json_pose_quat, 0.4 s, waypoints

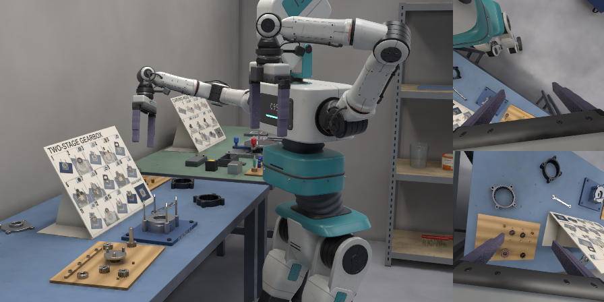R 401 -542 1032, 16 28 -95, 64 70 32, 128. L 336 285 1201, 0 0 -100, 0 100 0, 128. Base. Camera 1107 1613 1450, -43 -88 -20, -90 44 0
{"right": {"position": [0.401, -0.542, 1.032], "rotation": [0.026, 0.353, 0.921, 0.163], "gripper": 0.128}, "left": {"position": [0.336, 0.285, 1.201], "rotation": [0.001, 0.000, 1.000, 0.000], "gripper": 0.128}, "base": [0.000, 0.000, 0.000]}

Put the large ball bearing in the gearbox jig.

{"right": {"position": [0.443, -0.605, 0.971], "rotation": [-0.008, 0.457, 0.886, 0.082]}, "left": {"position": [0.336, 0.285, 1.200], "rotation": [0.000, 0.000, 1.000, 0.000]}}
